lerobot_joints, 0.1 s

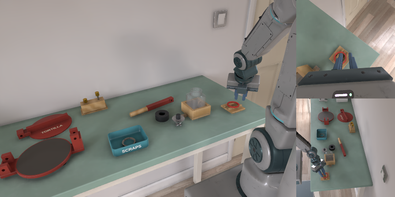R joints 22 -7 -2 142 -24 23 -137, 368 -178 59, 30 -31 -90, -72 -69 -1, 18. Torso joints 428. Camera -192 439 494, 83 -30 -48, -38 -92 -8
{"j1.pos": 21.9, "j2.pos": -7.3, "j3.pos": -2.3, "j4.pos": 142.0, "j5.pos": -24.4, "j6.pos": 23.3, "j7.pos": -137.1, "grip.pos": 16, "t1.pos": 427.9}

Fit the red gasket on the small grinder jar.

{"j1.pos": 22.0, "j2.pos": -6.9, "j3.pos": -2.1, "j4.pos": 142.2, "j5.pos": -25.0, "j6.pos": 22.7, "j7.pos": -136.5, "grip.pos": 16, "t1.pos": 427.9}
